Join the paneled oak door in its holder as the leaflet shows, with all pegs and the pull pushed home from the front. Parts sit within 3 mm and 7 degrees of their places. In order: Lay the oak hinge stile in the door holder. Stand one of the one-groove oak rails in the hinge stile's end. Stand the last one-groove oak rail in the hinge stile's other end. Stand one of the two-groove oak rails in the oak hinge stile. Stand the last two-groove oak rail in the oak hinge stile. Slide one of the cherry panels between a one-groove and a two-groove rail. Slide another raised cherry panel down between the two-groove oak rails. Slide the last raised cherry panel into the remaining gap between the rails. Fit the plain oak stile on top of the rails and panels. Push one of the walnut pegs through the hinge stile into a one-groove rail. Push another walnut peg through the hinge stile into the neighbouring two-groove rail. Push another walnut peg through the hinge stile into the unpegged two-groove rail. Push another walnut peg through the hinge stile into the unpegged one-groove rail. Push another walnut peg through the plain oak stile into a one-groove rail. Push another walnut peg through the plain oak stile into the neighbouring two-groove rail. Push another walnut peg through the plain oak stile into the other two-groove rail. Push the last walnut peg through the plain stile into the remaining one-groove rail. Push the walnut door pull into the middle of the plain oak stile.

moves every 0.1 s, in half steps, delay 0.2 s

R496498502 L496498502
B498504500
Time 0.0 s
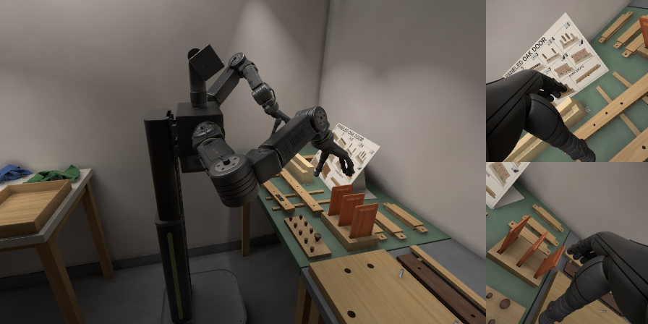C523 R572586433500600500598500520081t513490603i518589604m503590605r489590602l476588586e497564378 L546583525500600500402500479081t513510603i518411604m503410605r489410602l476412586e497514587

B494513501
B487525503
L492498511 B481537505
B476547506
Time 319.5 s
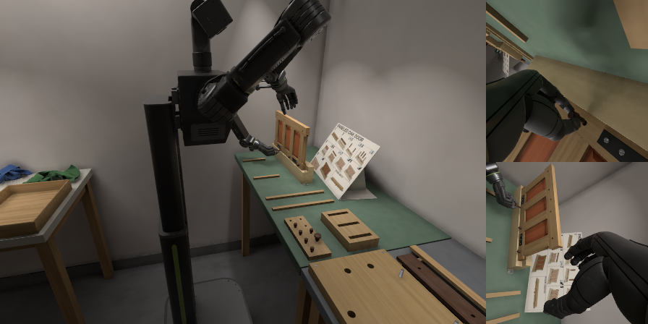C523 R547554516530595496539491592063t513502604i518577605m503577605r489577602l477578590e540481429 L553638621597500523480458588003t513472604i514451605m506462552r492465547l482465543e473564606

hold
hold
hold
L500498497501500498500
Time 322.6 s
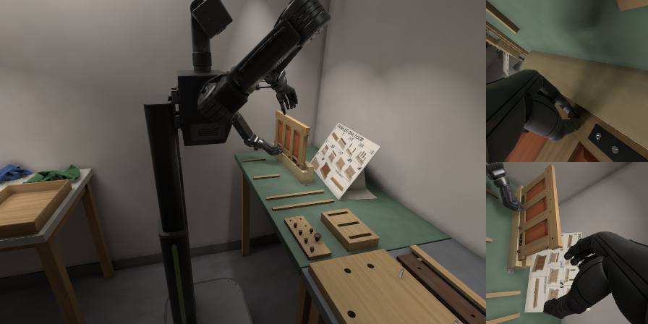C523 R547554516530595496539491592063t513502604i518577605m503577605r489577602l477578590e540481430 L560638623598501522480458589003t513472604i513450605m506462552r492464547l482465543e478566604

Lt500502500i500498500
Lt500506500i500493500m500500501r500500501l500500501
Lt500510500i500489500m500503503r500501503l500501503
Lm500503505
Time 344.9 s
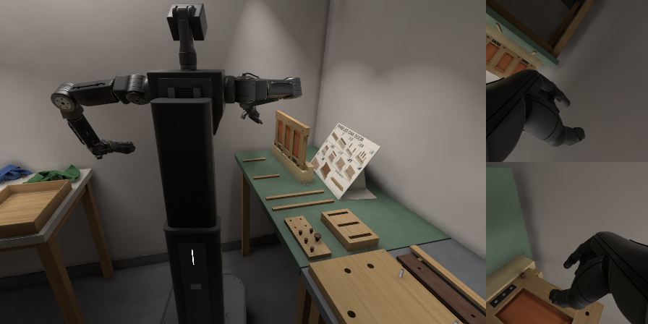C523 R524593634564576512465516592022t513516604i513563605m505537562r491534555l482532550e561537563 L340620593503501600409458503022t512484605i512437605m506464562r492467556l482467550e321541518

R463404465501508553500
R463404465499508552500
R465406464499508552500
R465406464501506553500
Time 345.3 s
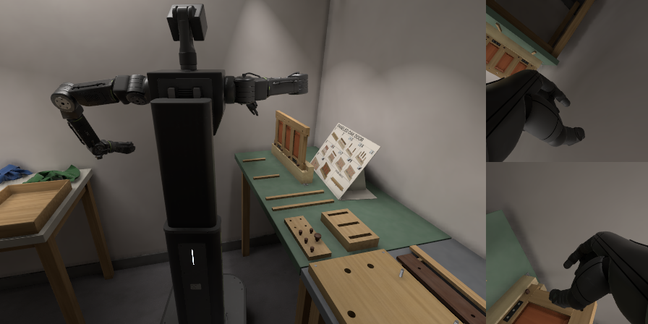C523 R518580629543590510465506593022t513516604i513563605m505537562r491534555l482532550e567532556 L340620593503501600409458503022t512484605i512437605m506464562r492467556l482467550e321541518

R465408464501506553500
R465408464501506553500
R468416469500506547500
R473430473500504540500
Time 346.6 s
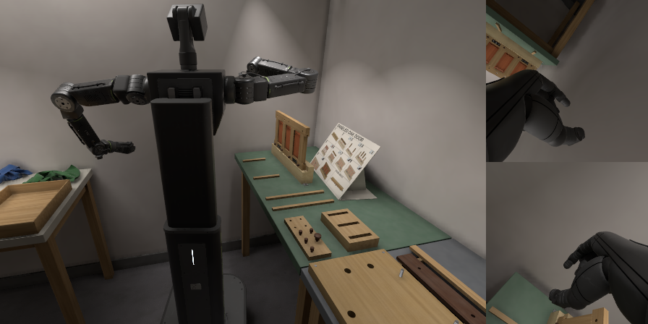C523 R506555620497599510472490595022t513516604i513563605m505537562r491534555l482532550e572528546 L340620593503501600409458503022t512484605i512437605m506464562r492467556l482467550e321541519

B483506462
B479508451
B475510442
R500498497 B473512434
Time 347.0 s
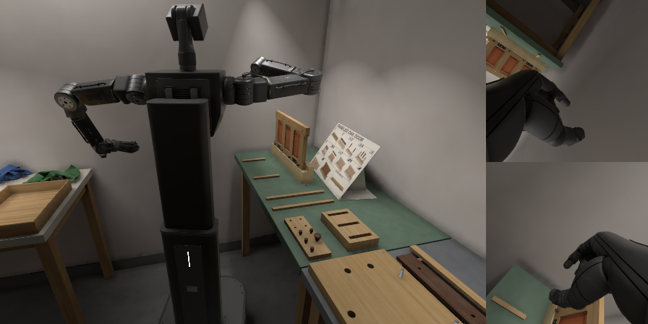C523 R516556609498599510480490598022t513516604i513563605m505537562r491534555l482532550e574528526 L347620597512501599410458511022t512484605i512437605m506464562r492467556l482467550e322541525

B470513428
B468513423
B467514420
B467514419
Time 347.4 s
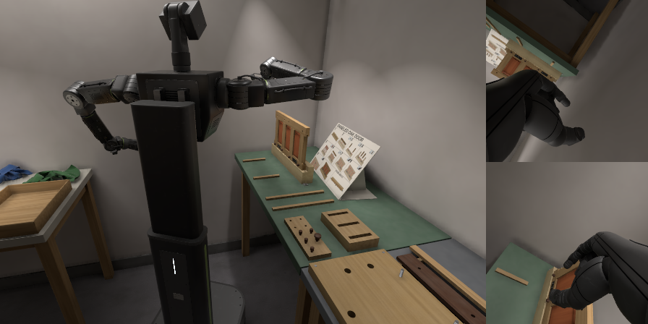C523 R531555583500599510500490599022t513516604i513563605m505537562r491534555l482532550e572528488 L364620604532501595414458529022t512484605i512437605m506464562r492467556l482467550e325541539

B467514419
B468513422
B469513426
B472512433
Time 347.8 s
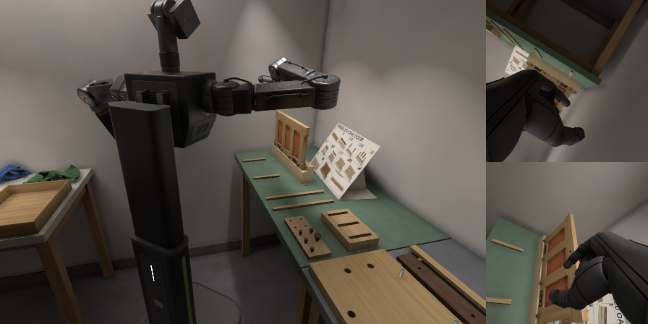C523 R543555547503599510523490597022t513516604i513563605m505537562r491534555l482532550e560528446 L386620607553501585423458548022t512484605i512437605m506464562r492467556l482467550e333541554

B475510440
B479508449
B482507459
B487505470
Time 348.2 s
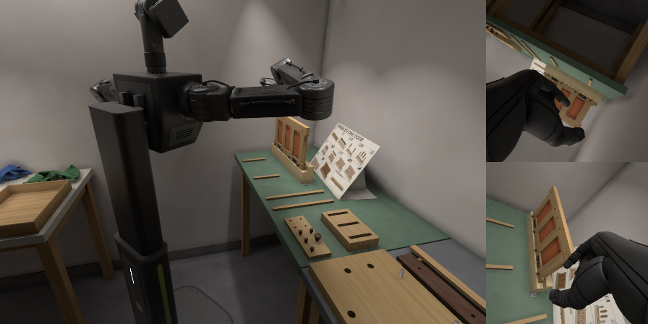C523 R546555518505599509541490591022t513516604i513563605m505537562r491534555l482532550e545528416 L403620607568501573434458562022t512484605i512437605m506464562r492467556l482467550e340541564

B492503481
hold
hold
R502504497i500499500 B500500500
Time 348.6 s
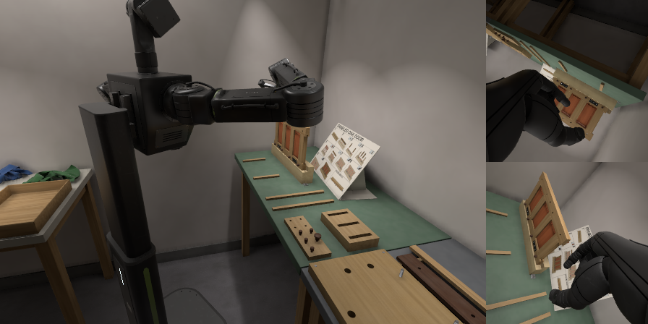C523 R545555505505599509548490587022t513516604i513563605m505537562r491534555l482532550e538528407 L409620605574501568439458567022t512484605i512437605m506464562r492467556l482467550e343541567

R504516485t500504500i500495500
R507534468500502500500
R512560447499506502500t500504500
R520582433498508503500t500504499i500496499
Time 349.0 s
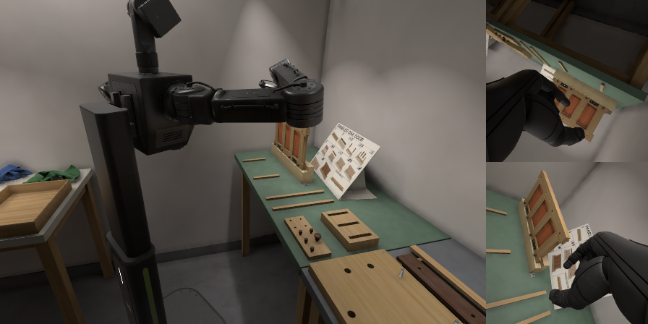C523 R546557505505599509548490587019t513517604i513561605m505537562r491534555l482532550e538529405 L410620606574501567439458567022t512484605i512437605m506464562r492467556l482467550e343541566

R526600422498508503500t500501500i500499500
R529608417496508502500t500501500i500497500
R528614411496508502500t500505499i501493499m500500499r500500498l500501498
R528614411496508502500t500500501i500501500m500500501r500499500l500501500
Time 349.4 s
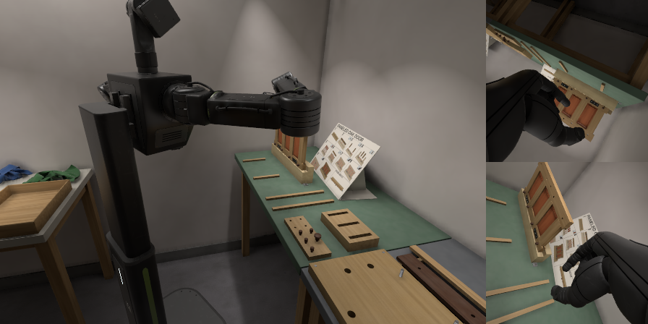C523 R549570494504600507552491585014t513521604i513558605m505537562r491534555l482532550e533533394 L410620605574501567439458567022t512484605i512437605m506464562r492467556l482467550e343541566

R527612413496508502500
R525608416496508502500t500497501m500500501r500500501l500500501
R526608415496510502500i500502500
R526610415496510502500
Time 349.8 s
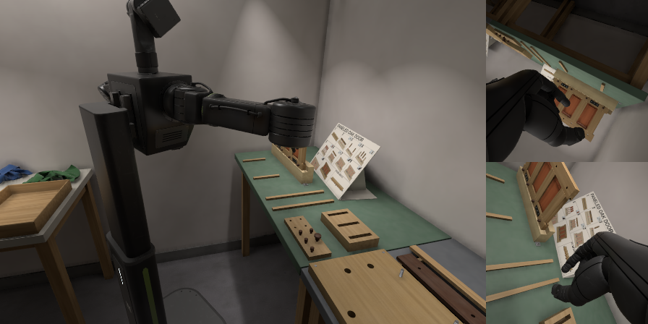C523 R554589481503600505556494583013t513521605i513557605m505537563r491533555l482533550e526536385 L410620605574501567439458567022t512484605i512437605m506464562r492467556l482467550e343541566

R526610415496510502500
R526608417496508502500
R526608415496508502500
R527610413496508502500
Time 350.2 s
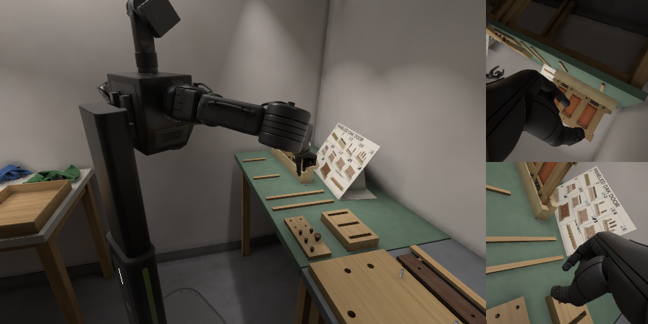C523 R558607467502600503560496580015t513520605i513558605m505537563r491534555l482533550e522536380 L410620605574501567439458567022t512484605i512437605m506464562r492467556l482467550e343541567

R527612413496508502500
R526612415497508500500
R521604428497508500500
R514590448
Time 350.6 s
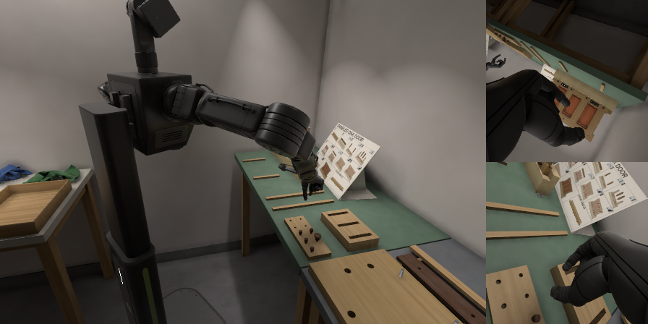C523 R563626453500600501564499577015t513520605i513558605m505537563r491534555l482533550e523538381 L410620605574501567439458567022t512484605i512437605m506464562r492467556l482467550e343541567

R507570470
R504550485
R499528494
hold
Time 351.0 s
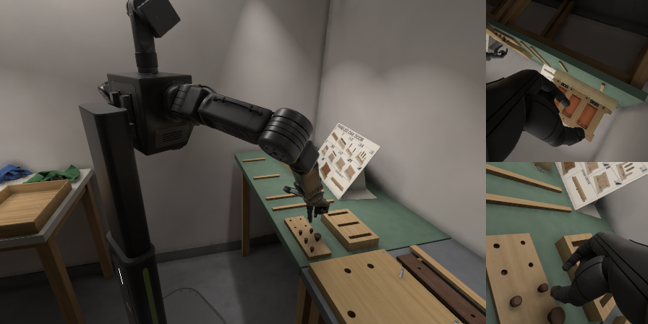C523 R566641445500600500566500575015t513520605i513558605m505537563r491534555l482533550e525542384 L410620605574501568439458567022t512484605i512437605m506464562r492467556l482467550e343541567

hold
hold
hold
R497504500
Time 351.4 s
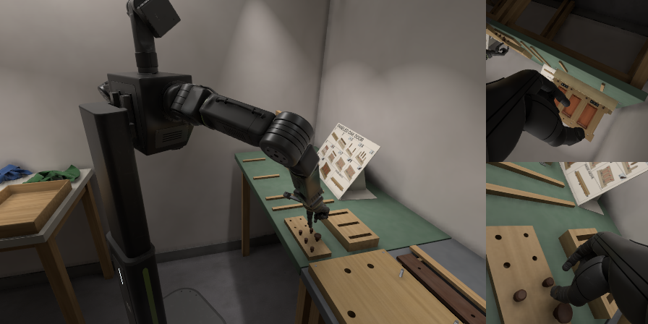C523 R566643445500600500566500575015t513520605i513558605m505537563r491534555l482533550e526543385 L410620605574501568439458567022t512484605i512437605m506464562r492467556l482467550e343541567

R497512500
R497526500
R497534500498502499500
R497534500
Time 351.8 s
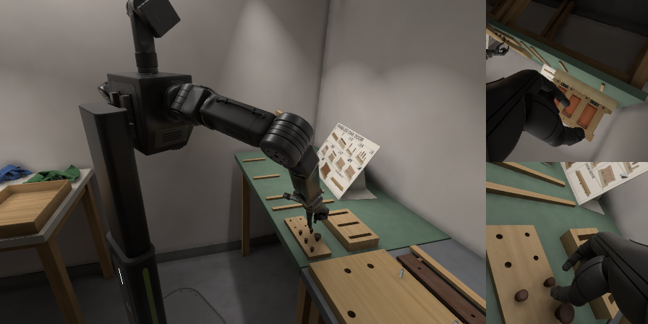C523 R566645445500600500566500575015t513520605i513558605m505537563r491534555l482533550e526544386 L410620605574501568439458567022t512484605i512437605m506464562r492467556l482467550e343541567

R498526499
R498516499500500500500
hold
R498502499
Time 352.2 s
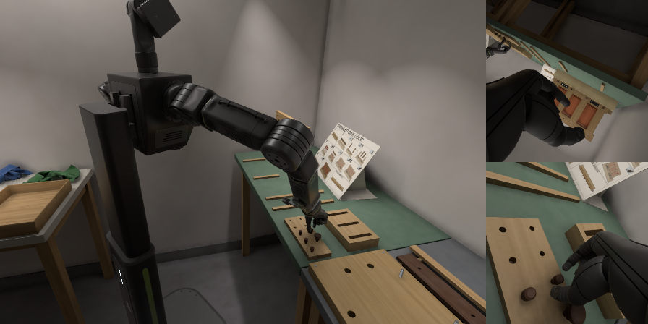C523 R566650445501600499566500575015t513520605i513558605m505537563r491534555l482533550e527548387 L410620605574501568439458567022t512484605i512437605m506464562r492467556l482467550e343541567

Rt500504500i500498500
Rt500506500i500496500
Rt500506500
Rt500505500i500496500
Rt500505500i500496500
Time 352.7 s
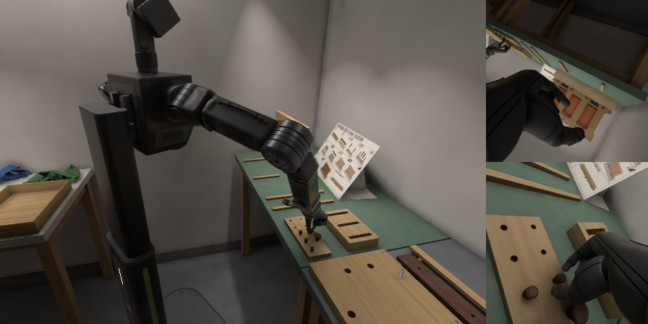C523 R566650445500600499566500575010t513524605i513556605m505537563r491534555l482533550e527548388 L410620605574501568439458567022t512484605i512437605m506464562r492467556l482467550e343541567

Rt500505500i500496500
Rt500505500i500496500
Rt500502499i500499500
Rt500506498i500495499m500500499r500500499l501500499
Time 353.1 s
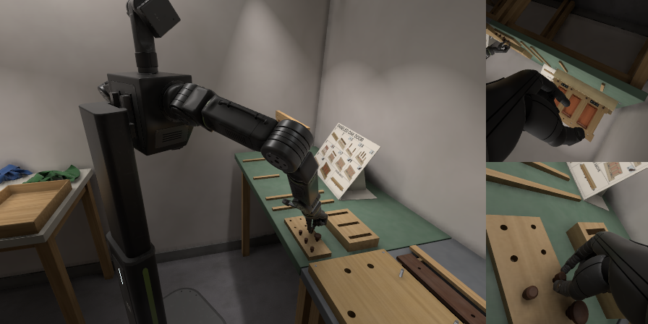C523 R566650445500600499566500575003t513529605i513552605m505537563r491534555l482533550e527548388 L410620605574501568439458567022t512484605i512437605m506464562r492467556l482467550e343541567

Rt501510496i502491497m500500497r500500498l501500498
Rt501512496i502488496
Rm500500497r500500497l501500498
Rt501512496i502488496m500500497l500500498
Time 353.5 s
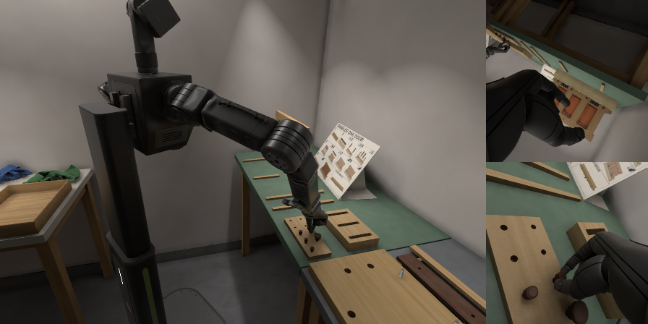C523 R566650445500600499566500575001t513531604i513552605m506537561r491534554l482533549e527548388 L410620605574501568439458567022t512484605i512437605m506464562r492467556l482467550e343541567

Rr500500498
Rm500500497r500500498l500500498
hold
Rm500500497r500500498l501501498
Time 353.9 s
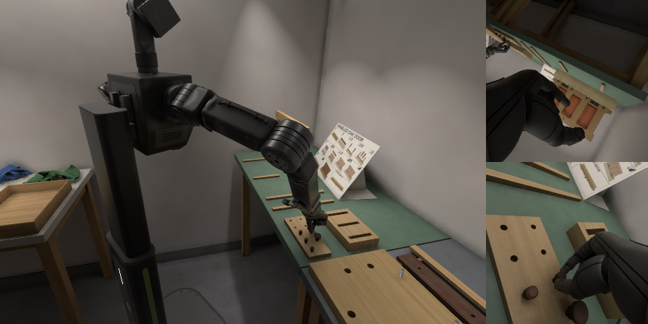C523 R566650445500600499566500575001t513531604i514551605m506537557r492533551l482533547e527548388 L410620605574501568439458567022t512484605i512437605m506464562r492467556l482467550e343541567

R498496499
R498492499m500500498r500501498l500500498
R498484499
R498476499m500501498r500501498l500500498
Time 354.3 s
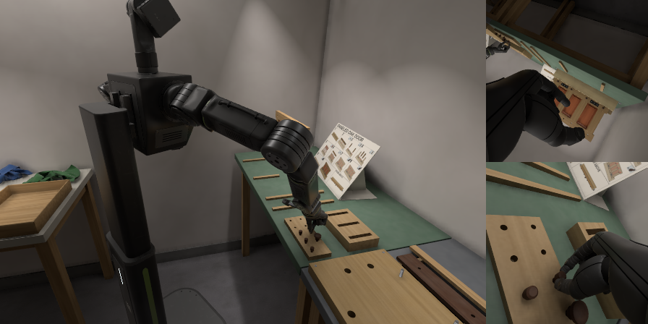C523 R566650445500600499566500575001t513531604i514551605m506537555r492533550l482534545e527548387 L410620605574501568439458567022t512484605i512437605m506464562r492467556l482467550e343541567

R498470499
R498466499
R498464509500498497500
R497460525500496490500t502511496r500501499l500501500
